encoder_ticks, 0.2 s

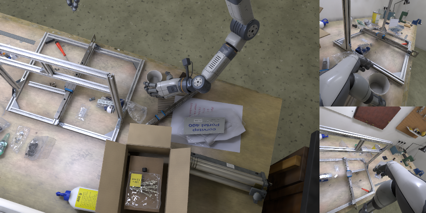R joints 104 22 -89 109 -112 90 -92, 443 9 448, 0 0 -100, 100 0 0, 96, tips 15 -12 123, 21 106 124, 4 106 125, -13 107 122, -28 104 102. L joints -24 16 16 82 91 -53 -39, 292 199 70, 4 -74 -67, -100 -6 1, 89, tips 15 5 124, 21 -99 126, 4 -99 126, -12 -99 122, -28 -99 105. Torso joints 817. Camera 594 728 1321, -19 -31 -93, -88 47 3
3235,2293,1034,3292,770,3071,998,96,15,-12,123,21,106,124,4,106,125,-13,107,122,-28,104,102,1773,2230,2229,2977,3084,1448,1606,89,15,5,124,21,-99,126,4,-99,126,-12,-99,122,-28,-99,105,817

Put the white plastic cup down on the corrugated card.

3235,2293,1034,3292,770,3071,998,96,15,-12,123,21,106,124,4,106,125,-13,107,122,-28,104,102,1725,2279,2267,3073,3094,1421,1692,90,15,6,124,21,-99,126,4,-99,126,-12,-99,122,-28,-99,105,817
